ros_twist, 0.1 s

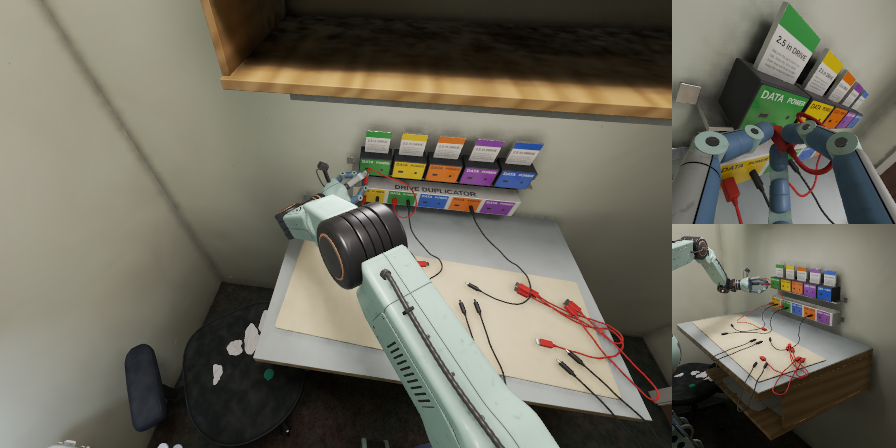R 676 226 1020, 74 -67 2, -67 -74 0, 12, tips 0 -20 147, 11 0 144, -10 0 144. Base. Head 8 50. Camera 46 221 1555, 64 9 -77, 14 -99 0

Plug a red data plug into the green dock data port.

twist: {linear: {x: 0.036, y: -0.012, z: -0.001}, angular: {x: 0.01, y: -0.08, z: 0.35}}
gripper: {position: 0.009}
thumb: {thumb_x: 0.000, thumb_y: 0.000, thumb_z: 0.000}
index: {index_x: 0.000, index_y: 0.000, index_z: 0.000}
middle: {middle_x: 0.000, middle_y: 0.000, middle_z: 0.000}
cmd_vel: {linear: {x: 0.000, y: 0.000}, angular: {z: 0.00}}
head: {pan: 0.00, tilt: 0.00}
